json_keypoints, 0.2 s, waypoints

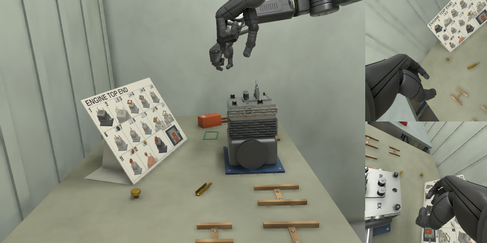R 619 -174 1038, 0 0 -100, 35 94 0, 12, tips 14 22 90, 14 57 92, 6 36 62, -9 34 55, -18 33 50. L 453 271 1136, 0 0 -100, -100 0 0, 14, tips 12 -21 104, 13 -59 106, 5 -37 62, -8 -33 55, -18 -33 50. Base. Camera 288 877 1184, 41 -87 -27, -91 -41 -8
{"right": {"points": [618.9, -174.2, 1158.5, 613.6, -189.4, 1038.5, 624.9, -159.5, 1038.5], "thumb": [14.3, 22.0, 90.3], "index": [14.2, 56.9, 91.6], "middle": [5.5, 36.2, 62.4], "ring": [-8.6, 34.1, 55.0], "little": [-18.1, 32.9, 49.7]}, "left": {"points": [452.5, 270.8, 1255.5, 435.8, 270.9, 1135.5, 469.9, 271.0, 1135.6], "thumb": [12.3, -21.0, 104.1], "index": [13.1, -58.7, 105.6], "middle": [5.2, -36.8, 62.4], "ring": [-8.1, -33.5, 55.5], "little": [-18.2, -33.1, 49.6]}, "base": [0.0, 0.0, 0.000]}

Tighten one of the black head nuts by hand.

{"right": {"points": [619.2, -175.2, 1158.1, 613.7, -190.4, 1038.1, 625.1, -160.2, 1038.1], "thumb": [14.6, 22.6, 90.0], "index": [14.2, 57.3, 91.1], "middle": [5.5, 36.3, 62.5], "ring": [-8.6, 34.1, 55.1], "little": [-17.8, 32.9, 49.7]}, "left": {"points": [452.9, 269.9, 1255.6, 436.1, 270.2, 1135.6, 470.5, 270.3, 1135.7], "thumb": [12.2, -21.1, 104.1], "index": [12.4, -58.5, 105.4], "middle": [5.1, -36.8, 62.6], "ring": [-8.2, -33.4, 55.5], "little": [-18.1, -33.1, 49.0]}, "base": [-12.6, 19.4, -0.016]}
